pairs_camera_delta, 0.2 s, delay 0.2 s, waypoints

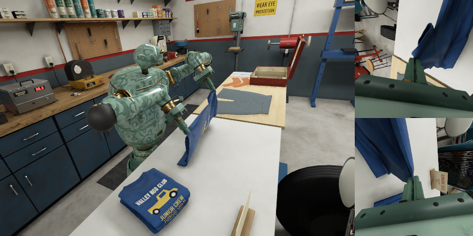R 41 60 813, 59 80 8, 65 -42 -64, 3. L 206 -169 1046, 56 82 11, -68 38 63, 3. Base. Camera 631, -8 -89 -45

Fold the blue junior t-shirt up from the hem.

R: position x=-9 y=-28 z=-10 rotation rx=+0.5 ry=-0.1 rz=+0.6 grip=-3 | L: position x=-8 y=-27 z=-10 rotation rx=-0.7 ry=+0.6 rz=-1.2 grip=-3 | base forward=+0 left=+0 turn_left=+0.0
